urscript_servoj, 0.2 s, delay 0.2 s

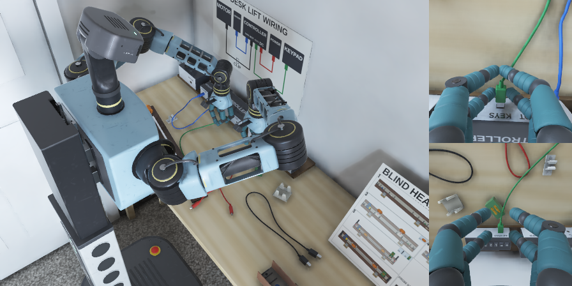R joints 107 30 -113 99 102 -74 -26, 469 -99 150, 0 0 -100, 0 100 0, 23, tips 19 -20 131, 19 20 131, -19 20 131, -19 -20 131. L joints 93 29 -116 82 -81 66 141, 515 144 45, -4 -2 -100, -2 100 -2, 0, tips 19 5 130, 19 -8 130, -19 -14 131, -19 15 131. Torso joints 659. Base. Camera -211 -781 1142, 42 55 -72, 80 -60 0
servoj([1.8614, 0.5309, -1.9637, 1.7308, 1.7851, -1.2942, -0.4517]) # right
rq_move(202) # right
set_thumb([0.019, -0.020, 0.131]) # right
set_index([0.019, 0.020, 0.131]) # right
set_middle([-0.019, 0.020, 0.131]) # right
set_ring([-0.019, -0.020, 0.131]) # right
servoj([1.6266, 0.5085, -2.0319, 1.4288, -1.4052, 1.1537, 2.4575]) # left
rq_move(255) # left
set_thumb([0.019, 0.005, 0.130]) # left
set_index([0.019, -0.008, 0.130]) # left
set_middle([-0.019, -0.014, 0.131]) # left
set_ring([-0.019, 0.015, 0.131]) # left
set_torso([0.659])
set_base([0.000, 0.000, 0.0000])

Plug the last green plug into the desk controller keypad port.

servoj([1.8605, 0.5301, -1.9637, 1.7286, 1.7856, -1.2943, -0.4531]) # right
set_thumb([0.019, -0.019, 0.131]) # right
set_index([0.019, 0.020, 0.132]) # right
set_ring([-0.019, -0.021, 0.131]) # right
servoj([1.6171, 0.4898, -2.0234, 1.3794, -1.3946, 1.1607, 2.4272]) # left
set_thumb([0.019, 0.004, 0.130]) # left
set_index([0.019, -0.005, 0.129]) # left
set_middle([-0.019, -0.009, 0.130]) # left
set_ring([-0.019, 0.011, 0.130]) # left
set_base([0.000, 0.000, 0.0001])
